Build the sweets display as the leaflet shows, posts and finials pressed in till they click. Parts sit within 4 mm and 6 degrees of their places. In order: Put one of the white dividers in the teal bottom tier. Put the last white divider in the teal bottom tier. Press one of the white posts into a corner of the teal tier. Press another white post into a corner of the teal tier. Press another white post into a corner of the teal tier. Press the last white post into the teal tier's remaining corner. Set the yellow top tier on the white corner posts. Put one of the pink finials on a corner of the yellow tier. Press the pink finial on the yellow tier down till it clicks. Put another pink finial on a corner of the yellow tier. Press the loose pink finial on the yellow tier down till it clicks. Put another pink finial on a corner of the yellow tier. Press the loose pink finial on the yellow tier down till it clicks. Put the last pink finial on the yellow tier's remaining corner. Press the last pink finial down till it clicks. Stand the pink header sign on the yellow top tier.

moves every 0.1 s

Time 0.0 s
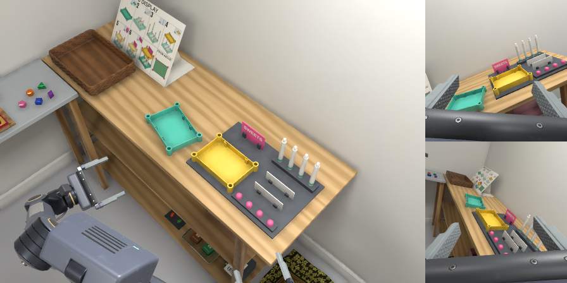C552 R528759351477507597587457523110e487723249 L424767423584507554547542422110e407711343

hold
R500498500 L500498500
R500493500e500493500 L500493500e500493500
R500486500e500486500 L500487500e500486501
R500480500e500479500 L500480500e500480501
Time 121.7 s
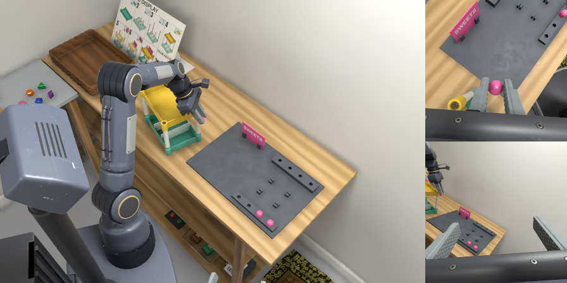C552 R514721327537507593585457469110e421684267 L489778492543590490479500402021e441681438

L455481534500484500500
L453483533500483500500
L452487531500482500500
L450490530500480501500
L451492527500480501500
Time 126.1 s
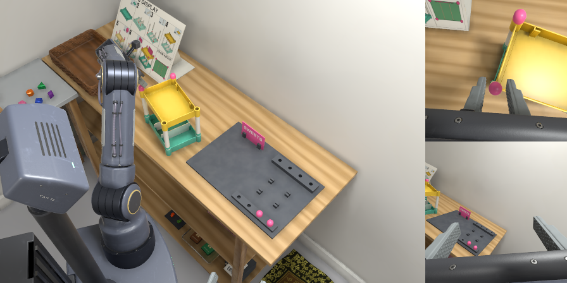C552 R514720327537507593585457469110e421684267 L432776535532590530570499429030e437690451

hold
L500499499500500500470
hold
hold
hold
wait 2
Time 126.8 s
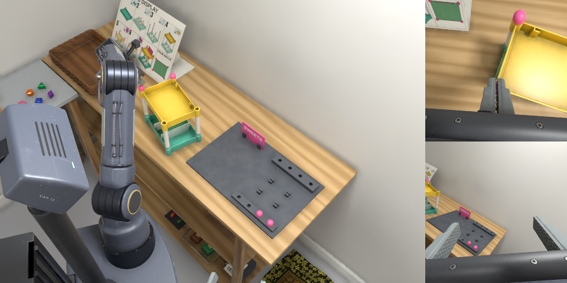C552 R514720327537507593585457469110e421684267 L432776535531590530570499429000e437690451

L500500499
L500504499
L500507499
L501509500
L501509500
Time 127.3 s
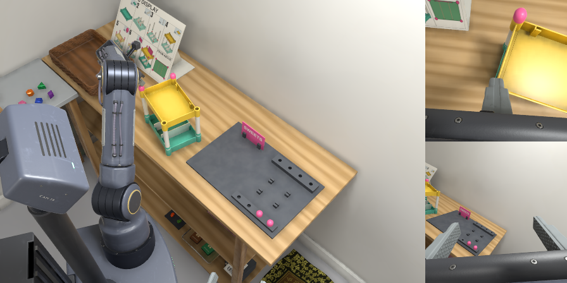C552 R514720327537507593585457469110e421684267 L432778536532590531570499429000e437691452

L501513500
L501516500
L501516500
L502514500
L501509500
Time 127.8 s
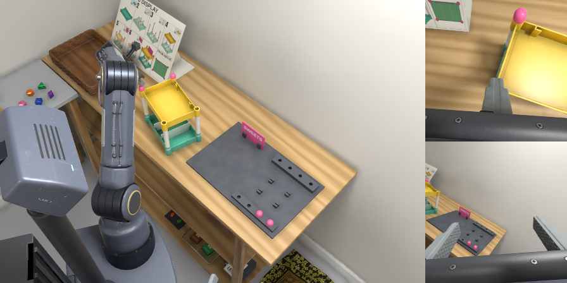C552 R514721326537507593585457469110e421684267 L432778535532589532570500429000e437691452

L500502499
L500497499
L500493499
L499492499
hold
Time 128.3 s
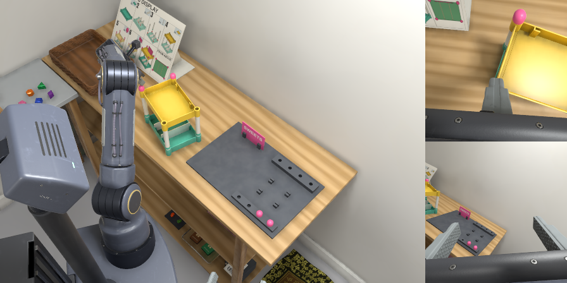C552 R514720327537507593585457469110e421684267 L432777535532590530570499429000e437690451

L500498499
hold
L500499499500500500532
L500499499
hold
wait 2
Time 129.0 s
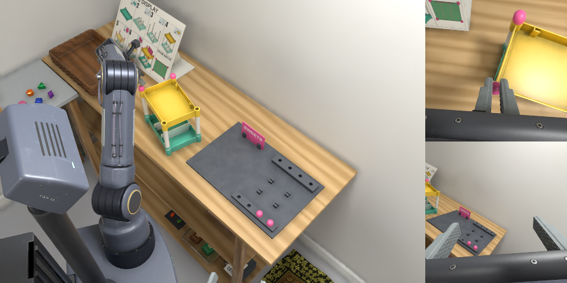C552 R514720327537507593585457469110e421684267 L432776535531590530570499429018e437690451

hold
hold
hold
L500500499
L499505498
L499511498
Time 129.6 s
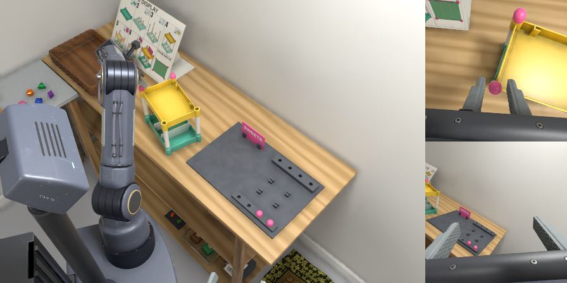C552 R514720327537507593585457469110e421684267 L431778535531590530570499429032e437690451

L499513498
L498512498
L498507497
hold
L501499499
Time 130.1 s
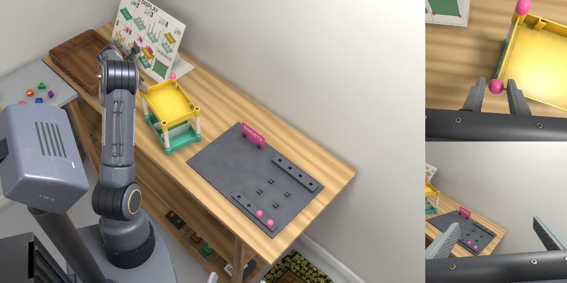C552 R514720327537507593585457469110e421684267 L431782535531590530570499429032e437692453

L501499499501500500468
hold
hold
L500499499
hold
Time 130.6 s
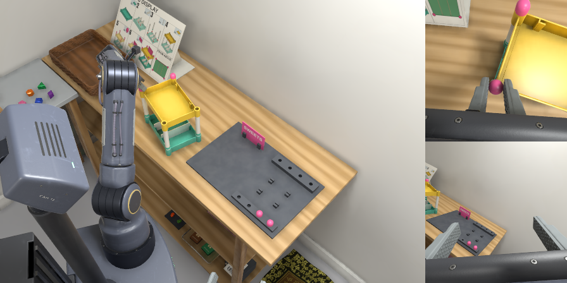C552 R514720327537507593585457469110e421684267 L431782535532590531570500429021e437692452

hold
hold
L500496499
L500493499
L500493500
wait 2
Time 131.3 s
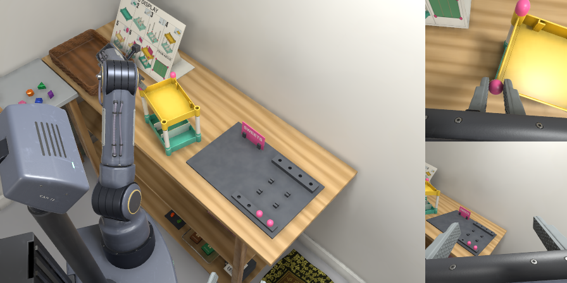C552 R514720327537507593585457469110e421684267 L431780535531590531570500429021e437691452

hold
L500502498
L500506498500500499517
L500505499
hold
L500500499
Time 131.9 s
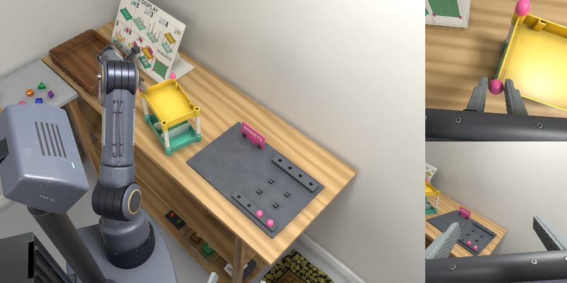C552 R514720327537507593585457469110e421684267 L431782535532590531570500429033e437692453

hold
hold
L500497498
L496487495
L493477491
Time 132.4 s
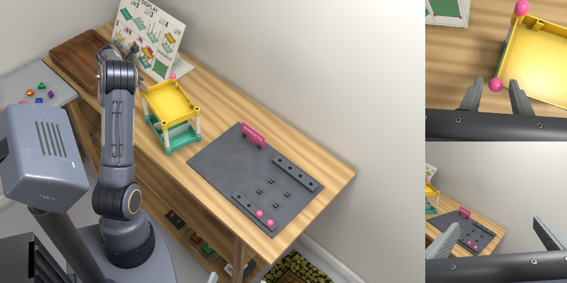C552 R514720327537507593585457469110e421684267 L430779534532590531570499429038e436691452

L496474486500501500500
L504476482500503500500
L520483476500508500500
L534491470500513500500
L544499466500515500500
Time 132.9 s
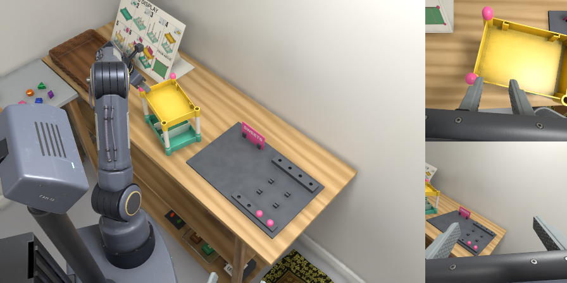C552 R514720327537507593585457469110e421684267 L439771522536590526560500420038e434682441

L547503464500515500500
L548505464500516500500
L547506464499516500500
L547508463499515500500
L546508463500515500500
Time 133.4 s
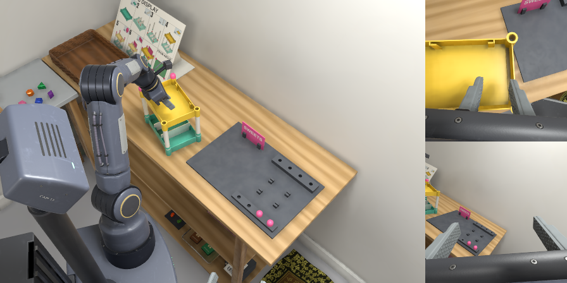C552 R514721327537507593585457469110e421684267 L463775504541590516537499407038e432677432

L544509463500514500500
L544510462500515500500
L543512461500515500500
L542513461500514499500
L540514461500514499500
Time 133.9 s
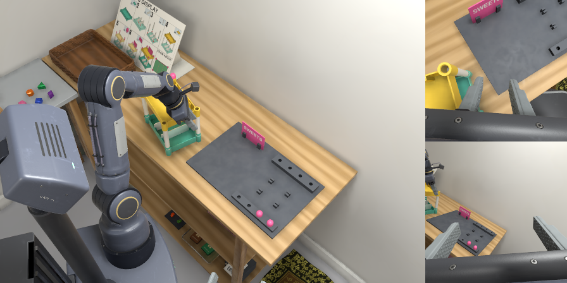C552 R514721327537507593585457469110e421684267 L485781485544590505512500401038e432676430

L540515459500515500500
L540515458500515500500
L538515459500514500500
L538516457500514499500
L537516458500514499500
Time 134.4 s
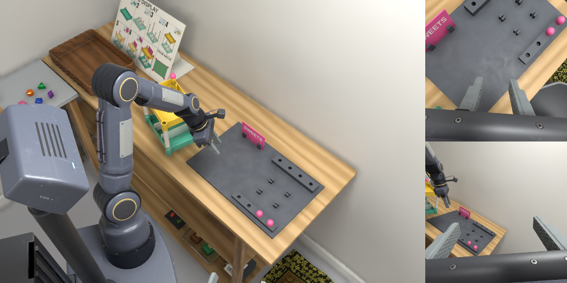C552 R514721327537507593585457469110e421684267 L506789463544590494486500401038e440678432

L535516457499515500500
L535517456500515500500
L535518455500515500500
L533518456500515500500
L533519455500516499500
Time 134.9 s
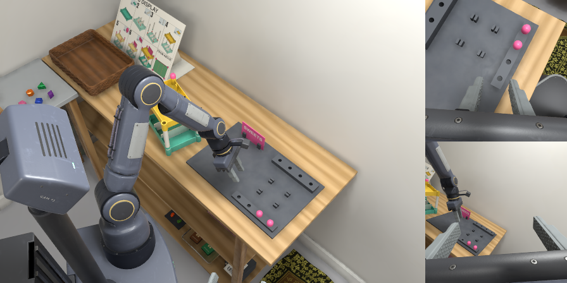C552 R514721327537507593585457469110e421684267 L522798443540590483462500408038e455683435

L531520457500515499500
L526521462500513500500
L521522469500510500500
L515521478500507499500
L510519486
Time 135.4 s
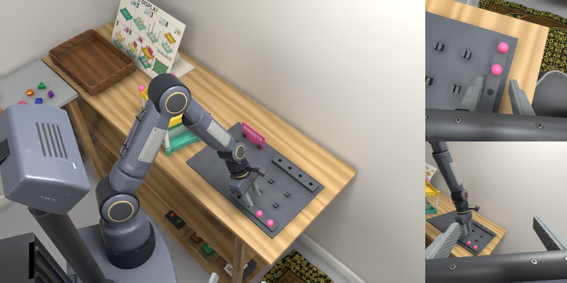C552 R514721327537507593585457469110e421684267 L536810425537590475443500418038e471691436

L505514494
L502509497500500500500
L501503499
hold
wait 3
L498500500
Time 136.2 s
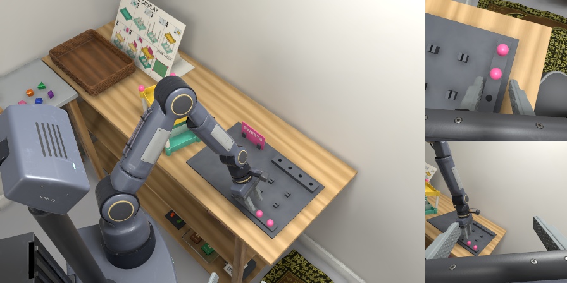C552 R514721327537507593585457469110e421684267 L537813423536590475443500418038e475694437

L498500501
hold
hold
hold
L503506496
L508513493
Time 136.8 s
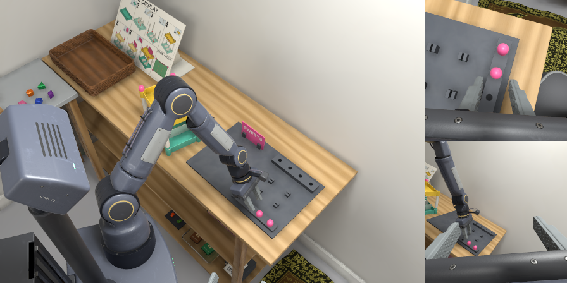C552 R514721327537507593585457469110e421684267 L537814423537590475443500418038e475695437

L510518492499500501500
L509519493
L506519495
L503516497
L501509499
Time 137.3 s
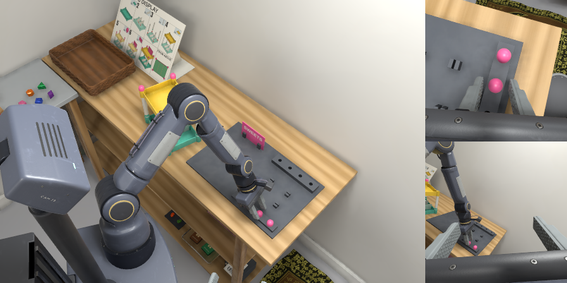C552 R514721327537507593585457469110e421684267 L541824420536590474443499418038e483703439

hold
hold
L499499500500500500462
hold
hold
hold
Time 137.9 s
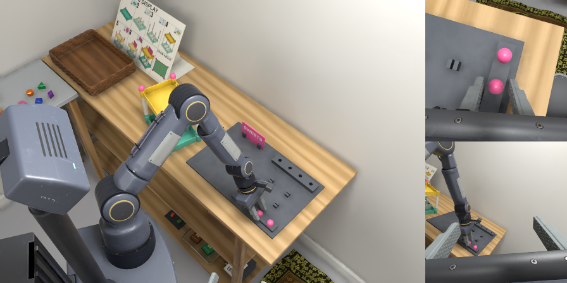C552 R514721327537507593585457469110e421684267 L541825420536590474443499418030e483703439

hold
hold
L499497499
L499488500
L498476501e488483492
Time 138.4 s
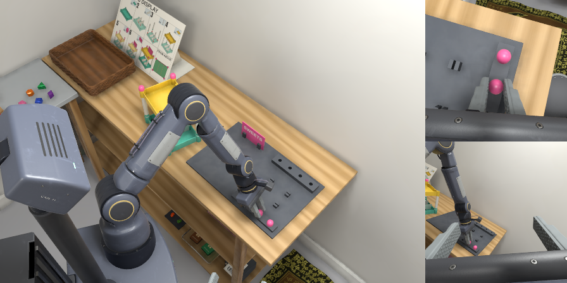C552 R514721327537507593585457469110e421684267 L541822420536590474443499418022e483702439

L494467508501497500500e480476491
L489464516501494500500e474472492
L482466527500490500500e469473495
L476468537500487500500e465475497
L471472542500485500500e463479498
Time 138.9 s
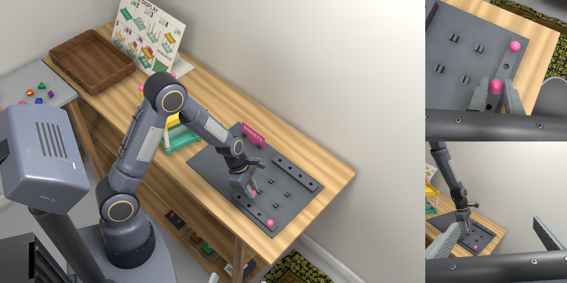C552 R514721327537507593585457469110e421684267 L533805433539590481457500410022e469689435

L469474543500485500500
L469477542500485500500
L468478542500486500500
L468478542500486500500
L467478542500486500500
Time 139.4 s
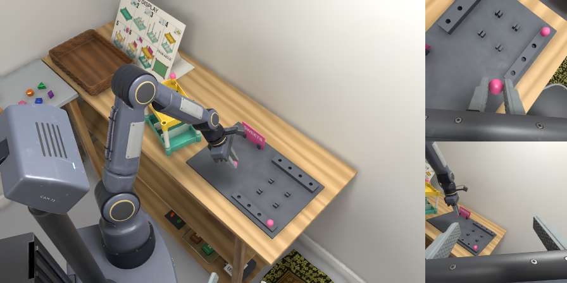C552 R514721327537507593585457469110e421684267 L517793455543590491481499402022e451681434

L467479540500486501500
L466479541500487501500
L465479541500487500500
L463479542500486500500
L464479540500486500500
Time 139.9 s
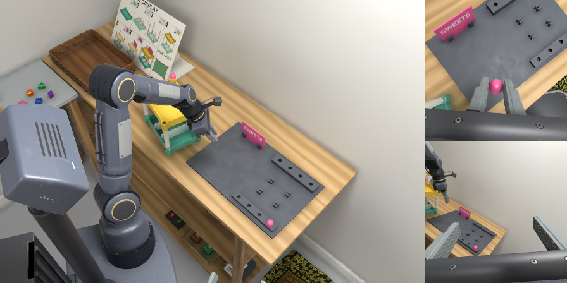C552 R514721327537507593585457469110e421684267 L499782476544590501506499400022e438677431

L463479541501485501500
L463480540501485501500
L464481539500486500500
L466483539500486500500
L470487536500486500500
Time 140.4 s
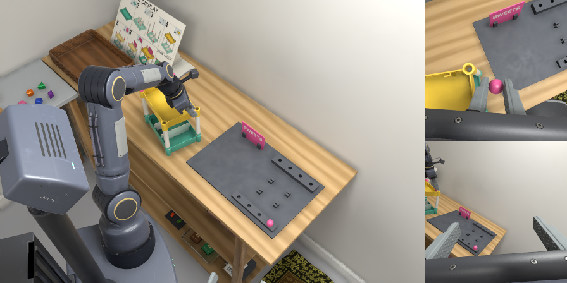C552 R514720327537507593585457469110e421684267 L481773496542590513531499405022e432676429

L478492529500488500500
L487497522500491500500
L496502515501494501500
L502505511
L504506507
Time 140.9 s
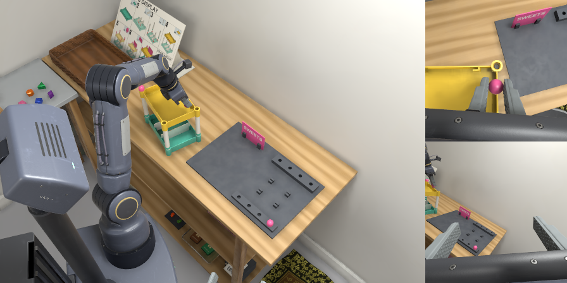C552 R514721327537507593585457469110e421684267 L477773506539590518542500409022e436678432

L504505504
hold
hold
hold
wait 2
L501500499
